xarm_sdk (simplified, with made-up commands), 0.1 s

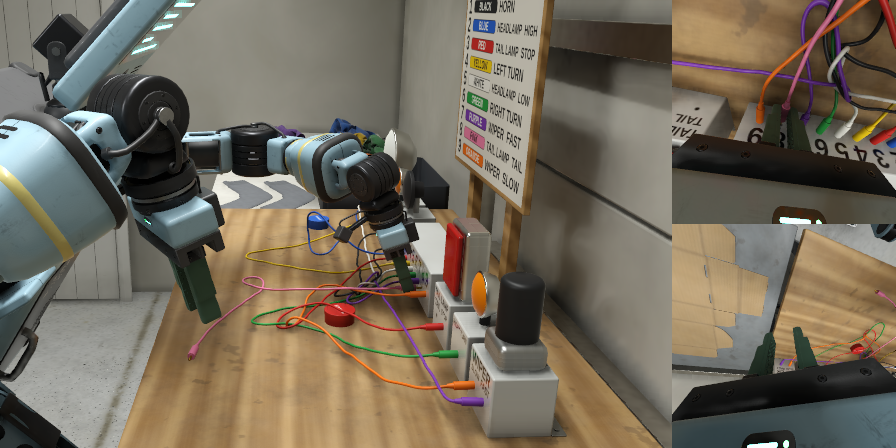R 369 -394 221, 23 14 -96, -49 87 1, 26. L 681 96 44, 33 -1 -94, 1 100 -1, 10. Base. Camera 448 -1074 519, 8 95 -30, 100 -8 3
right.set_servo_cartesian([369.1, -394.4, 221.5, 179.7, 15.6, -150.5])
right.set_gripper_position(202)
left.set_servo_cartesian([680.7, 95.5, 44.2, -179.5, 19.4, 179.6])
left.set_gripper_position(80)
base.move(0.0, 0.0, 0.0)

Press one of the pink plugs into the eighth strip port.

right.set_servo_cartesian([369.1, -394.3, 221.5, 179.7, 15.6, -150.5])
left.set_servo_cartesian([686.7, 95.5, 43.2, -179.5, 19.5, 179.6])
left.set_gripper_position(3)
